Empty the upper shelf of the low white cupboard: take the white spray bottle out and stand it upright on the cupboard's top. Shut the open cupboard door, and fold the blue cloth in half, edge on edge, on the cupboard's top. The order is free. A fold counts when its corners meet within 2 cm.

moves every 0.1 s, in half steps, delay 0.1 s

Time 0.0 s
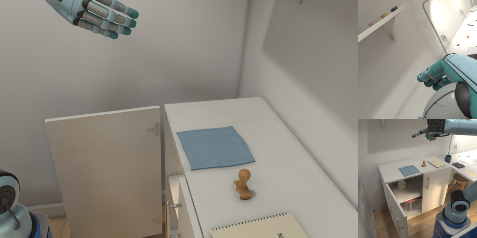C532 R464552452577544546550504413114t518487647i525624648m505625649r485625645l467623622e357543353

hold
R502504501498500499500t500503501i500496501m500496500r500496500l500497501
R509512502496498495500t500507501i500493501m500493500r500493500l500495503
R518522503491496490500t500510501i500491500m500490500r500490500l500493504
R526532505487494485500t500511500i500491500m500490500r500490500l500494503
R536544509482490480500t500510500i500490500m500489500r500490500l501494503
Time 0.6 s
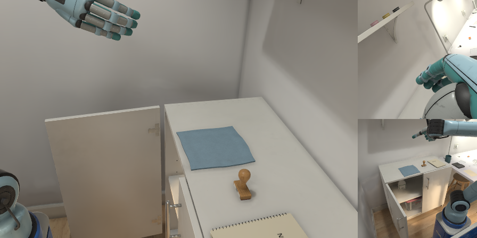C532 R466555452578542546551499414101t518496648i525615649m505616649r485616645l467617626e356543354

R544558510478488475500t500510500i500490500m500489500r500490500l500495502
R553566510474486474500t500510500i500489500m500489500r500489500l500494502
R560574512472484475500t500511500i500490500m500489500r500489500l500491502
R564578513471480477500t500510500i500490500m500490500r500489500l500490501
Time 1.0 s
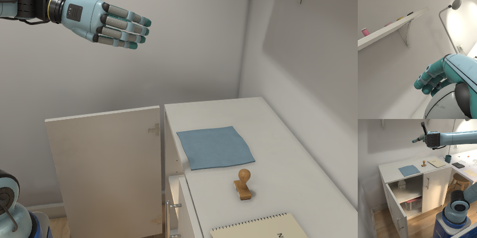C532 R474564454580537547556480420075t518509648i525601649m505602649r485602645l467608629e353543360

R568582514470478481500t500509500i500489500m500489500r500489500l500490500
R570584513470476488500t500509500i500489500m500489500r500489500l500491500
R575588514469474494500t500509500i500495500m500495500r500495500l500490500
R577588514469472500500t500503500i500495500m500495500r500495500l500495500
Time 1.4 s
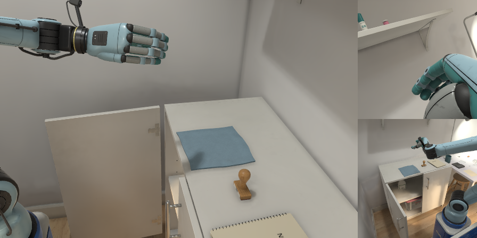C532 R486579457577538551563460434049t518521648i525588649m505588649r485588645l467594630e351541373

R579588513469472507500t500503500l500495500
R576584512470472513500t500503499m500499499
R574582512471472516500t501514497i500493498m500497499
R572578513472474520500t500502500i500500499m500499500
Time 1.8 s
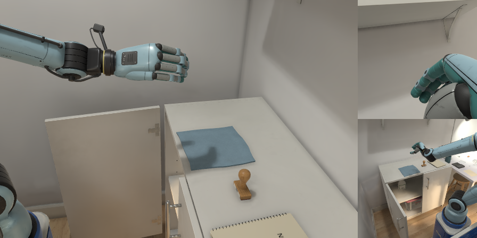C532 R501596461564553555577453457037t518529647i525583649m505585648r485585645l467588630e356539387

R572574513473476522500t500504499i500498499m500498500
R570570512473478522500t499495501i500504501m500501501
R568568512474478524500
R566566513472480525500
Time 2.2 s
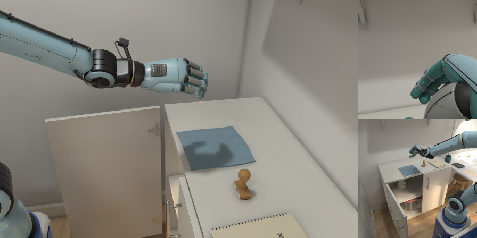C532 R511608463550568554587457474036t518530647i525583649m505584649r485585645l467588630e369539397

R564564513471482523500
R558560515472484520500
R551554513474486518500
R547546512476486517500
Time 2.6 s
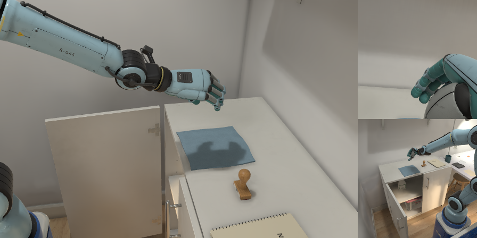C532 R521621465533583545594467491039t518528648i525584649m505584649r485585645l467588630e384539403

R549548511474486518500
R554554514470486519500
R556562515466486520500
R557562517466486518500
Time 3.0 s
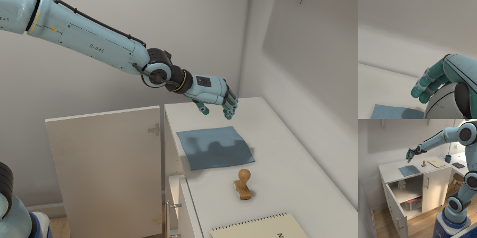C532 R531632467518594530598479506039t518528648i525584649m505584649r485585645l467588630e400538409

R557562517466484518500
R557560517468484517500
R550558515471486516500
R544548515475488513500
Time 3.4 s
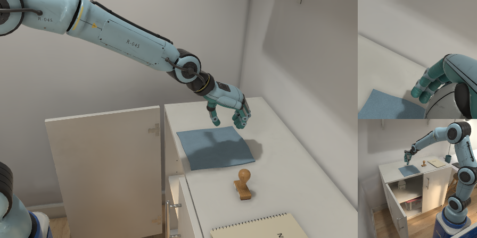C532 R539642469506599514598491517039t518528648i525584649m505584649r485585645l467588630e416543416

R532536512479490508500
R523526508483494505500
R512516505490496503500
hold
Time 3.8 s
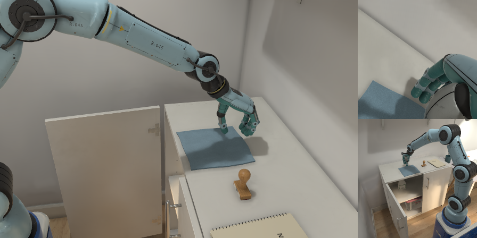C532 R544648471500600501597499523039t518528648i525584649m505584649r485585645l467588630e424546420

R502502499
hold
hold
R500500500
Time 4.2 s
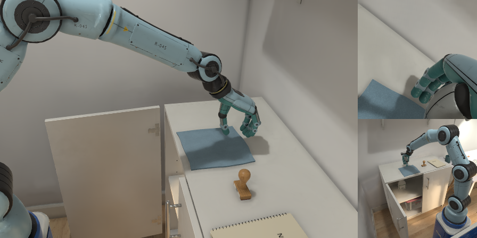C532 R545649471500600500597500524039t518528648i525584649m505584649r485585645l467588630e425546420

R500504500
R501508498
R501512496
R500512494498502501500
R500512494
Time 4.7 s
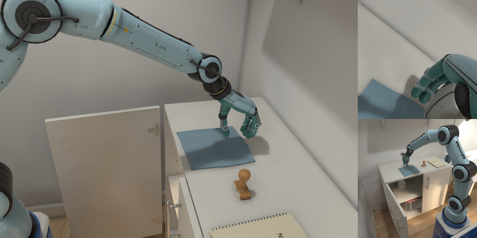C532 R545650470500600501597500524039t518528648i525584649m505584649r485585645l467588630e425546421

R503512495
R503514495
R503514495
R500512494
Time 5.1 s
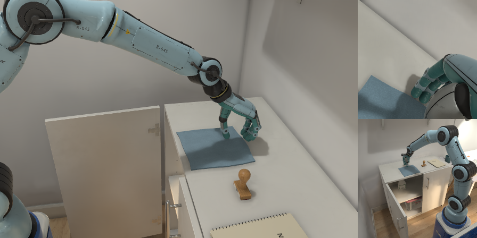C532 R545652469500600500597500523039t518528648i525584649m505584649r485585645l467588630e427547421

R502512493
R501512496
R501514498
R500514500
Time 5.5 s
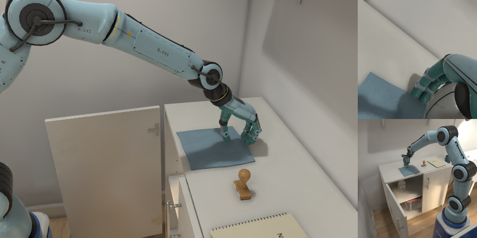C532 R545655468500600500597500523039t518528648i525584649m505584649r485585645l467588630e427548421

R500514500
R500514500
R500514500
R500514500
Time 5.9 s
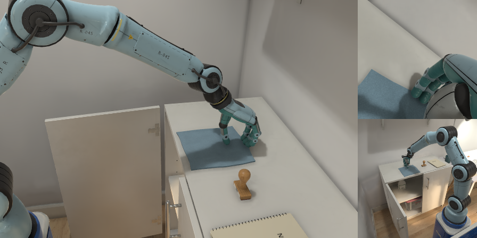C532 R545657468500600500597500523039t518528648i525584649m505584649r485585645l467588630e428548421

R500516500
R500500500t500499500m500501500
hold
hold
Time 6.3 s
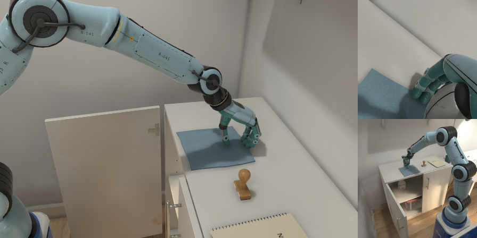C532 R546657469500600500597500523039t518527648i525584649m505584649r485585645l467588630e428548421

hold
Rt501500501
hold
Ri500500501m500500501r500498500l500499500
R498504499t500504500i500496500m500496500r500495500l500495500
R498506501t500506500i500495500m500495500r500495500
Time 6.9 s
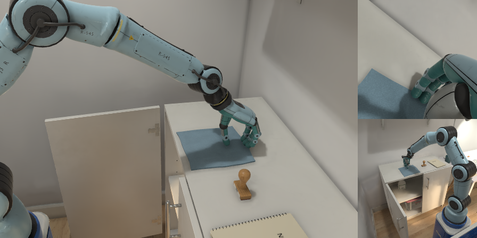C532 R546657468500600500597500523038t518528648i525583650m505583649r485583645l467586630e428548421

Rt500506500i500494500m500495500r500495500l500495500
R500506500t500506500i500495500m500495500r500495500l500495500
Rt500506500i500494500m500495500r500495500l500495500
Rt500506500i500494500m500495500r500495500l500495500
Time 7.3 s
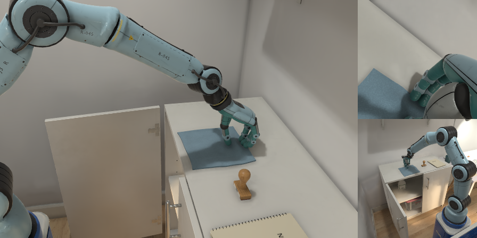C532 R546657469500600500597500523024t518535649i525576649m505576649r485576645l467579630e428548421

Rt500506499i500494500m500495500r500495500l500495500
Rt500506499i500494499m500495500r500495500l500495500
Rt500506499i500494499m500495500r500495500l500495500
Rt500504500i500495500m500495500r500495500l500495500
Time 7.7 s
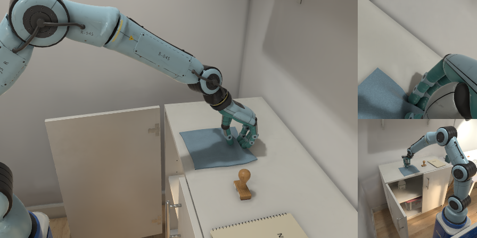C532 R546657469500600500597500523010t518541648i525569649m505570649r485570645l467573630e428549421

Rt500504500i500496500m500496500r500495500l500495500
Rt500504500i500496500m500496500r500495500l500494500
Rt500505500i500495500m500496500r500495500l500494500
Rt500505500i500495500m500496500r500495500l500494500
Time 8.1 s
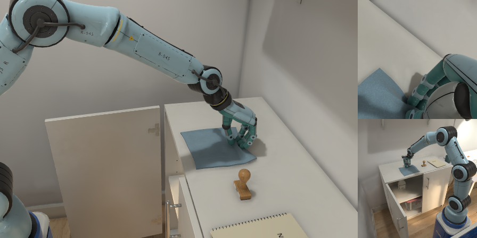C532 R546657469500600500597500523003t518544648i525565650m505565649r485563645l467566630e428549421

Rt500506499i500494499m500495500r500494500l500494500
Rt500502499i500495499m500495500
Ri500498499m500494500
Rt500507498i500496498m500499499
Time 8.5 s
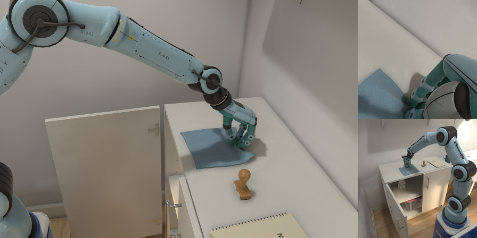C532 R546657469500600500597500523001t518543649i525562650m505560650r485558645l467560630e428548421

Rt501512497i500495498m500500499
Rt501515496i499493498m500499498
hold
hold
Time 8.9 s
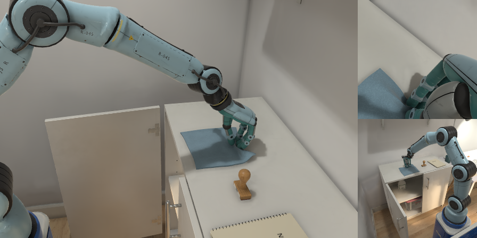C532 R546657469500600500597500523000t518544649i525563650m505561649r485558645l467560630e428548421

R502500499
R504494501
R513490503
R522490504
R529492506
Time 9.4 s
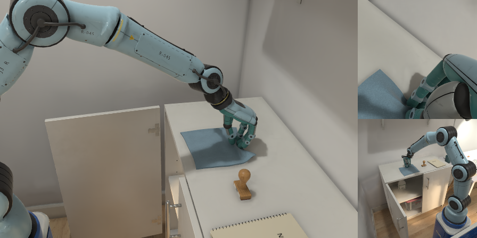C532 R547656469500600500597500523000t518544649i525563650m505561649r485558645l467560630e429549422

R531492506
R524494506
R518498503
hold
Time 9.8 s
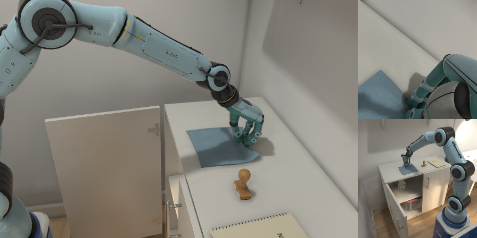C532 R552655470500600500597500523000t518544649i525563650m505561649r485558645l467560630e433550423

hold
hold
R494490500
R485480498
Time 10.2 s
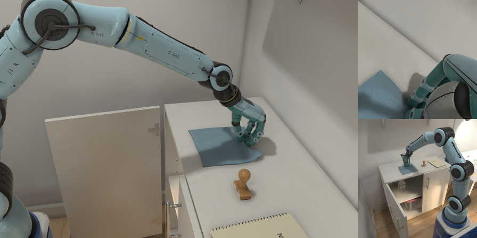C532 R552655470500600500597500523000t518544649i525563650m505561649r485558645l467560630e433550423

R474468495502500499500
R465464493
R454466490
R447470490
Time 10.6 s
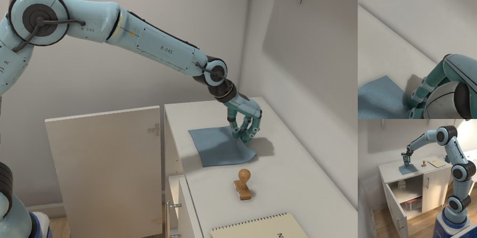C532 R547649469500600501597500523000t518544649i525563650m505561649r485558645l467560630e426547420

R441482490
R440494488
R442510487
R447518488
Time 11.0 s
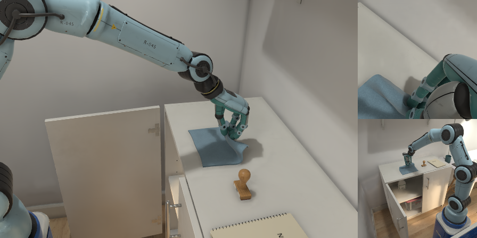C532 R536648467500600501597499523000t518544649i525563650m505561649r485558645l467560630e417543417

R454522490
R458522491
R465520493
R471518494
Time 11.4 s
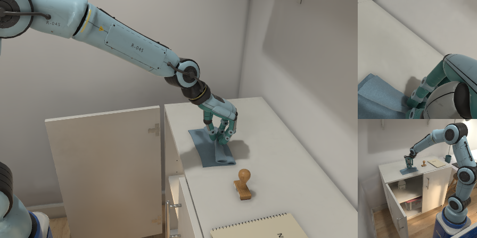C532 R529652465500600501597500523000t518544649i525563650m505561649r485558645l467560630e412542416

R482512497
hold
hold
hold
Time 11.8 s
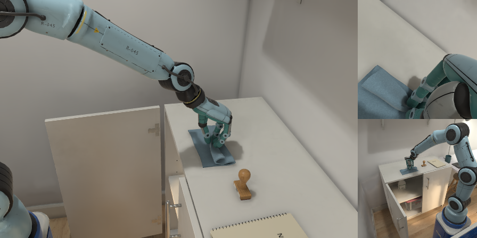C532 R526653465500600501597500523000t518544649i525563650m505561649r485558645l467560630e411542415

R500498500499500502500t501510497i500496498m500501500r500503500l500503500
R500498500497500505500t500496499i500509500m500513501r500509500l498513502
R500494500498500507500t500481499i500522500m500526501r499529501l499528501
R502490499498500509500t500475500i500525500m500521500r500531500l501529499
R502486499498500509500t500480500i500520499m500516499l502519498
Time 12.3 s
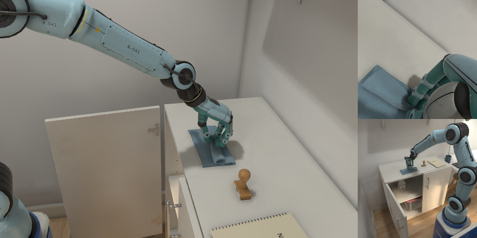C532 R526653465497600499597503523027t518534648i525577650m504580650r485577646l465580632e412542416

R502484499498500509500m500509499l501509499
R502486493498500507500
R503486487498500507500r500501500
R503488482498500507500
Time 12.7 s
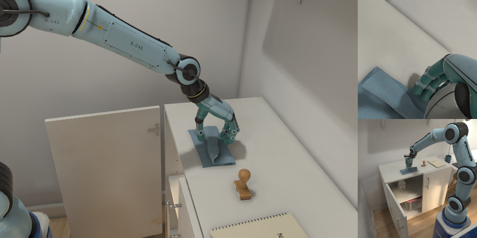C532 R526650464492600498597508523054t518520648i525592649m504592649r485592645l467594630e413541415

R502488479498500509500
R504492476498500509500
R503494472498500509500
R505496472498500507500
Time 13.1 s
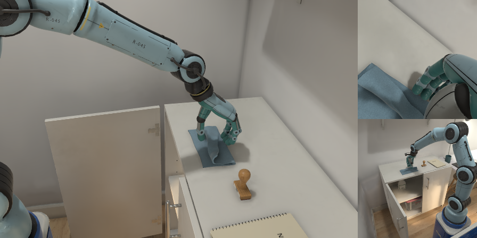C532 R527648460487599497597513523055t518520648i525592649m504592649r485592645l467594630e414541415

R505498472498500507500
R506500469498500507500
R504502470498500507500
R497510476
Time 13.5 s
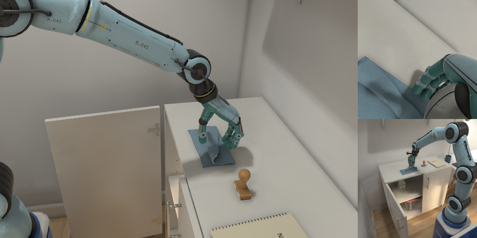C532 R527648455483598496596517522055t518520648i525592649m504592649r485592645l467594630e415541414

R493518481499500502500
R483522484
R476520488
R468514490
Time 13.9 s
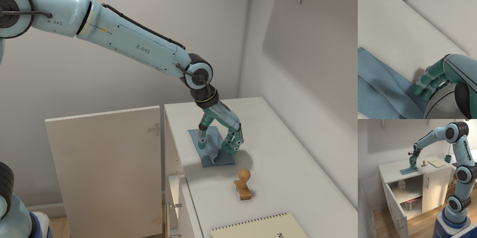C532 R525651451482598496596519522055t518520648i525592649m504592649r485592645l467594630e415541413

R465510493
R463504496
R464502498
R466502503
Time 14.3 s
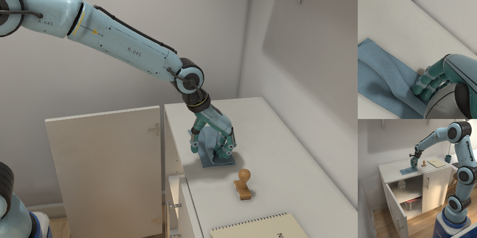C532 R520653450482598495596519522055t518520648i525592649m504592649r485592645l467594630e410540411

R468500511
R475500524
R483498534
R489500541
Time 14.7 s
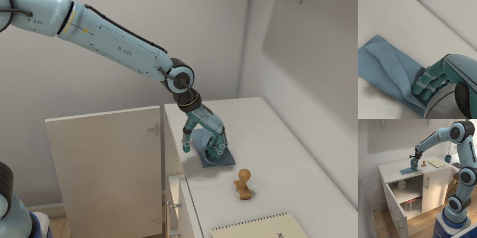C532 R514653452482598495596519522055t518520648i525592649m504592649r485592645l467594630e407539411

R491500542
R493500541
R492498540
R491494542
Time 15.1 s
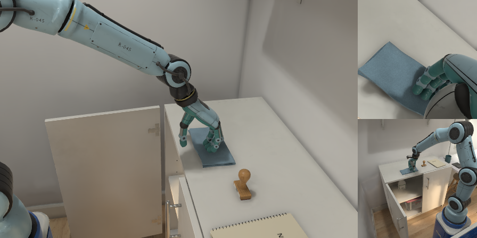C532 R513653460482598495596519522055t518520648i525592649m504592649r485592645l467594630e407540414

R489488543
R487476541
R484466540
R484462533
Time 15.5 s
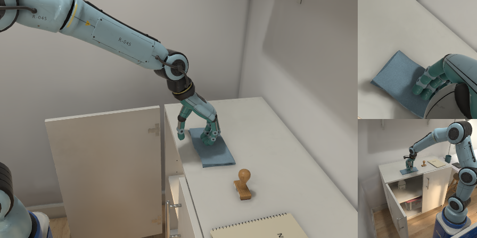C532 R511650467482598495596519522055t518520648i525592649m504592649r485592645l467594630e406539415

R489468526
R492480515
hold
hold
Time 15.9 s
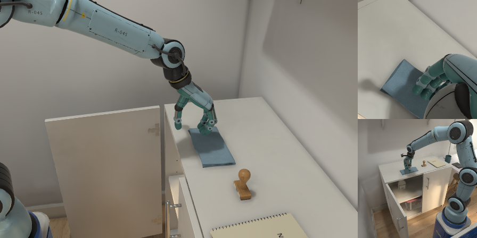C532 R509645471482598495596519522055t518520648i525592649m504592649r485592645l467594630e404539415

hold
R495500497504504499500t500498500i500502500m500501500r500502500l501502500
R488498495510506497500t500495500i500505500m500505500r500506500l501506500
R479496491516510498500t500491500i500508500m500508500r500509500l500508500
